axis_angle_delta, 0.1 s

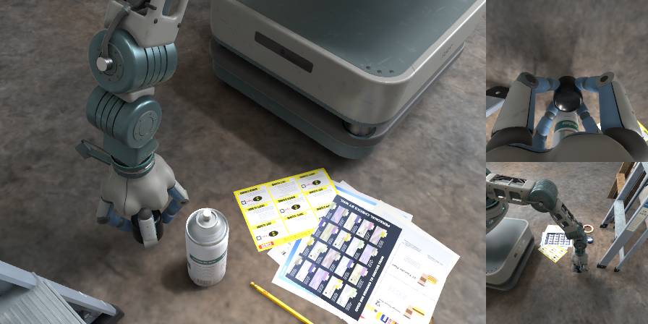R 632 18 69, 1 0 -100, -86 51 0, 45, tips 0 -31 156, 33 0 157, 0 34 157, -32 0 157. Camera 846 368 741, -50 -37 -79, -65 75 7

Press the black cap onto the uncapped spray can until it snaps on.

position: -0.1 0.3 5.0; rotation: 0.01 1.00 -0.04 0.3; gripper: 3.1; thumb: 0.0 2.9 -1.6; index: -4.4 0.0 -2.8; middle: 0.0 -4.5 -2.8; ring: 4.3 0.0 -2.7
